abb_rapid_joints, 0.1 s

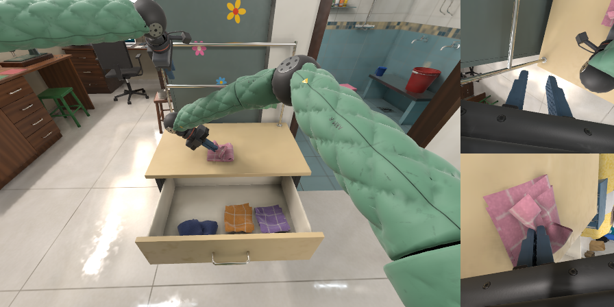R joints 100 -5 -125 71 -86 105 -113, 827 77 831, 4 -75 -66, 3 -66 75, 2. L joints 117 46 -105 103 77 -71 -28, 886 226 1150, 59 2 -81, -81 -2 -59, 28. Torso joints 592. Base. Head 0 39. Camera 151 5 1361, 77 0 -64, 0 -100 0
T_ROB_R: MoveAbsJ [99.8,-5.5,-125.5,70.6,-86.5,104.9,-113.1], vmax, fine, tool0;
T_ROB_R: g_MoveTo 2.2;
T_ROB_L: MoveAbsJ [116.7,45.9,-105.1,103.2,77.0,-71.4,-28.3], vmax, fine, tool0;
T_ROB_L: g_MoveTo 28.1;
Set_torso [591.9];
Set_base [0.0,0.0,0.0];
Set_head [0.1,39.0];

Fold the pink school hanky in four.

T_ROB_R: MoveAbsJ [99.7,-5.6,-125.4,70.2,-86.2,105.1,-113.0], vmax, fine, tool0;
T_ROB_R: g_MoveTo 14.2;
Set_base [-0.1,0.1,0.0];
